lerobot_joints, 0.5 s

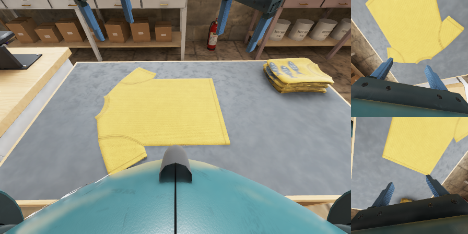R joints 141 27 -126 91 -51 80 -81, 473 -146 1128, 11 0 -99, 78 62 9, 84. L joints 141 26 -126 87 -52 80 -83, 499 150 1145, 18 0 -98, -77 62 -14, 84. Torso joints 360. Base. Head 0 52. Camera 104 0 1281, 62 0 -79, 0 -100 0
{"right_j1.pos": 141.3, "right_j2.pos": 27.3, "right_j3.pos": -126.1, "right_j4.pos": 91.3, "right_j5.pos": -50.6, "right_j6.pos": 80.2, "right_j7.pos": -81.0, "right_grip.pos": 77, "left_j1.pos": 141.2, "left_j2.pos": 26.0, "left_j3.pos": -126.0, "left_j4.pos": 86.6, "left_j5.pos": -52.4, "left_j6.pos": 79.9, "left_j7.pos": -83.1, "left_grip.pos": 77, "t1.pos": 360.4, "forward.pos": 0.0, "left.pos": 0.0, "turn_left.pos": 0.0, "pan.pos": 0.0, "tilt.pos": 51.9}

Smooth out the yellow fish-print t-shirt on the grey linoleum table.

{"right_j1.pos": 134.9, "right_j2.pos": 26.7, "right_j3.pos": -126.1, "right_j4.pos": 89.5, "right_j5.pos": -56.7, "right_j6.pos": 75.0, "right_j7.pos": -59.9, "right_grip.pos": 71, "left_j1.pos": 133.7, "left_j2.pos": 26.6, "left_j3.pos": -125.2, "left_j4.pos": 85.2, "left_j5.pos": -61.2, "left_j6.pos": 73.3, "left_j7.pos": -61.4, "left_grip.pos": 71, "t1.pos": 360.8, "forward.pos": -0.1, "left.pos": 0.0, "turn_left.pos": 0.0, "pan.pos": 0.0, "tilt.pos": 51.9}
